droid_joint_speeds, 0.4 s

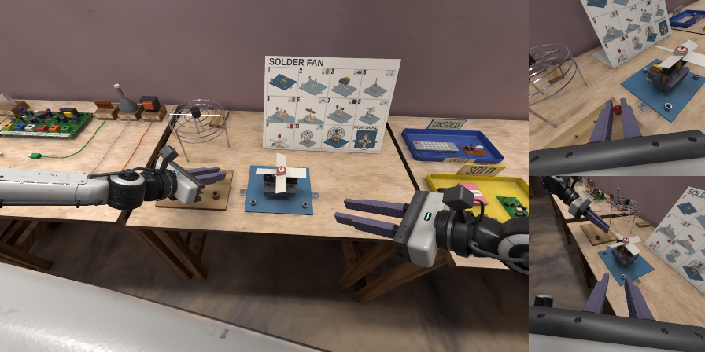R joints 18 61 -36 126 -102 42 -23, 418 -104 138, 36 74 -57, 90 -44 0, 34. L joints 74 71 -114 119 -8 -26 -91, 506 243 68, 74 -34 -58, -42 -91 0, 17. Torso joints 378. Base. Head 13 51. Camera 144 18 560, 61 14 -78, 23 -97 0

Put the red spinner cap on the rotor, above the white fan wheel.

[0.00, 0.00, 0.00, 0.00, 0.00, 0.00, 0.00, 0.73, 0.76, -0.06, -0.23, 0.34, 0.98, -0.17, -0.65, 1.00, 0.001, 0.000, 0.000, 0.000, 0.00, 0.00]
